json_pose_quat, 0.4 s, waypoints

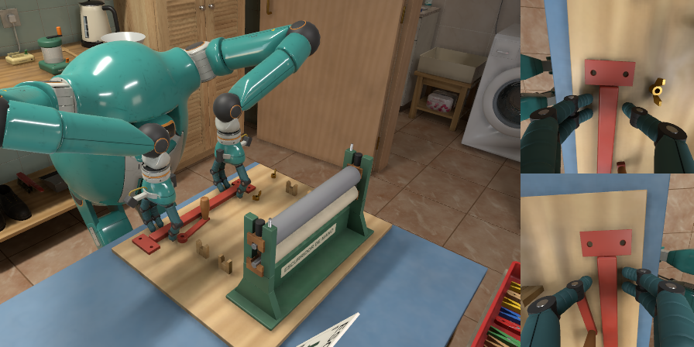R 365 -157 28, 1 0 -100, -100 -2 -1, 41, tips 0 -30 146, 12 28 146, -12 28 146. L 360 74 29, 4 1 -100, 100 1 4, 40, tips 0 30 146, 12 -28 146, -12 -28 146. Base. Camera 1036 -600 671, -55 65 -53, 75 66 3
{"right": {"position": [0.365, -0.157, 0.028], "rotation": [0.005, -0.715, 0.699, -0.003], "gripper": 0.041, "thumb": [0.000, -0.030, 0.146], "index": [0.012, 0.028, 0.146], "middle": [-0.012, 0.028, 0.146]}, "left": {"position": [0.360, 0.074, 0.029], "rotation": [0.011, 0.703, 0.711, 0.015], "gripper": 0.040, "thumb": [0.000, 0.030, 0.146], "index": [0.012, -0.028, 0.146], "middle": [-0.012, -0.028, 0.146]}, "base": [0.000, 0.000, 0.000]}

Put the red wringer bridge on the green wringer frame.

{"right": {"position": [0.366, -0.157, 0.029], "rotation": [0.006, -0.715, 0.699, -0.006], "gripper": 0.026, "thumb": [0.000, -0.018, 0.146], "index": [0.012, 0.018, 0.146], "middle": [-0.012, 0.016, 0.146]}, "left": {"position": [0.361, 0.074, 0.029], "rotation": [0.012, 0.702, 0.712, 0.018], "gripper": 0.025, "thumb": [0.000, 0.018, 0.146], "index": [0.012, -0.016, 0.147], "middle": [-0.012, -0.016, 0.147]}}
